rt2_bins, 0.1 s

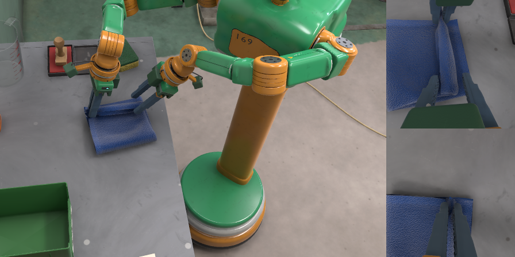R 429 -276 927, 21 -13 -97, -62 -79 -3, 7. L 336 -202 929, 32 -47 -82, -67 -73 15, 37. Camera 959 266 1910, -53 -25 -81, -56 82 11

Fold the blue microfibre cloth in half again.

0 128 128 128 128 128 128 141 128 128 128 128 128 128 139
